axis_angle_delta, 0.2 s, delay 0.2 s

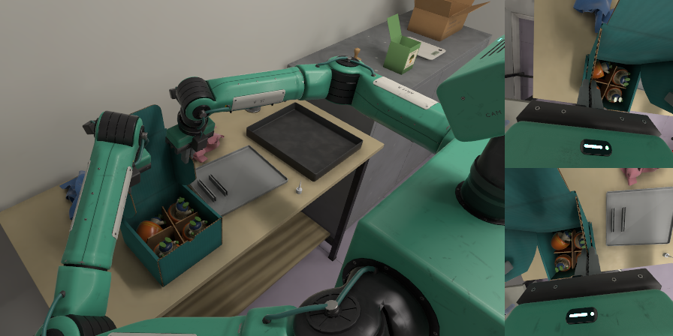R 665 76 267, 26 1 -97, 3 -100 0, 3. L 660 255 267, 27 0 -96, 1 -100 0, 3. Base. Camera 31 467 906, 52 -52 -68, -68 -74 4

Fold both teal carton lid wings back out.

right position: 0.5 0.0 0.3; rotation: 0.22 0.98 0.00 1.6; gripper: 0.4
left position: 0.5 -0.1 0.5; rotation: -0.28 0.95 -0.15 1.8; gripper: 0.4
base: 0.0 0.0 0.0
